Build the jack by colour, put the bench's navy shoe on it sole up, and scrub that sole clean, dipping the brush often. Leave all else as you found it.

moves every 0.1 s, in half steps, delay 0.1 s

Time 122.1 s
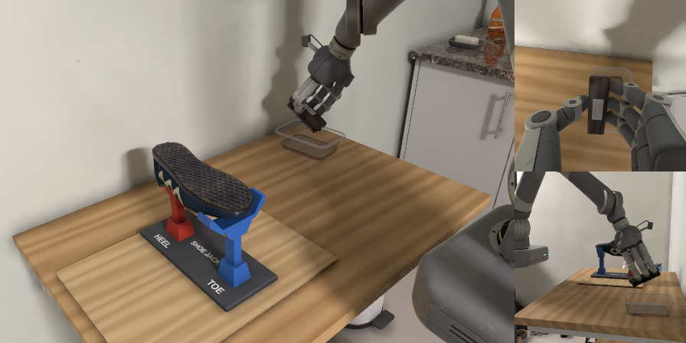C530 R529612526467588533572502569028t500470675i530522678m500521677r470520678e584500425

R466458403489520495500
R467462400489520495500
R467466400488520497500
R466468399486520495500
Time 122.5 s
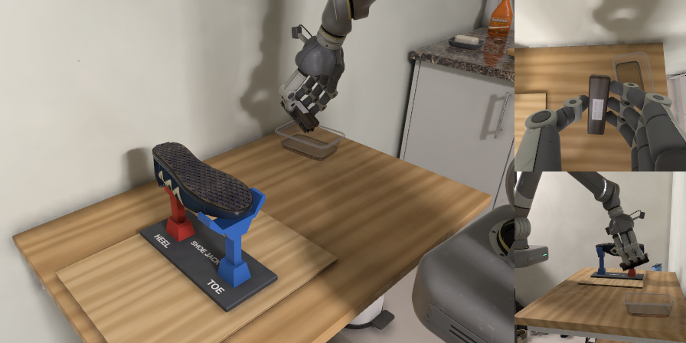C530 R522603505473591531582505557028t500470675i530522678m500521677r470520678e579491407

R466470399488520494500
R466472399489522495500
R466474399488522497500
R466474399486520495500
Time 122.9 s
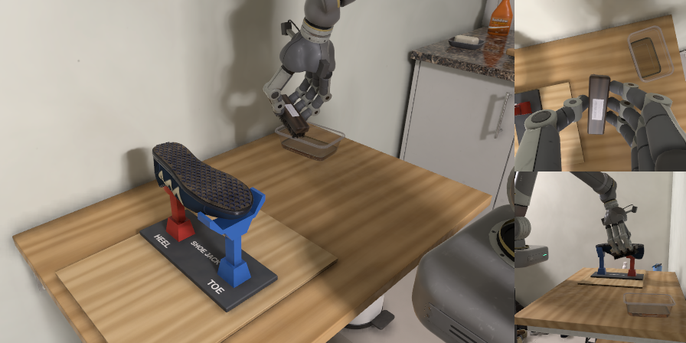C530 R515596483480594527590507542028t500470675i530522678m500521677r470520678e580486392

R466474399488520494500
R466474399488520497500
R467476398488520497500
R466478396486522495500
